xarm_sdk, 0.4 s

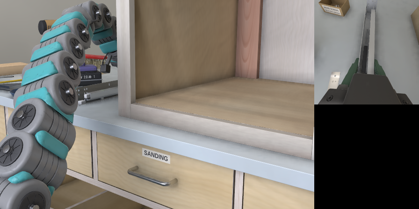R 751 304 50, 61 3 -79, 5 -100 0, 42. Camera -270 -666 301, 74 64 -22, 65 -76 0
arm.set_servo_cartesian([750.6, 303.9, 49.8, 179.8, -37.7, 3.0])
arm.set_gripper_position(444)

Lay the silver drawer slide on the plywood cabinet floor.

arm.set_servo_cartesian([748.5, 304.6, 59.0, 179.9, -37.7, 3.0])
arm.set_gripper_position(339)
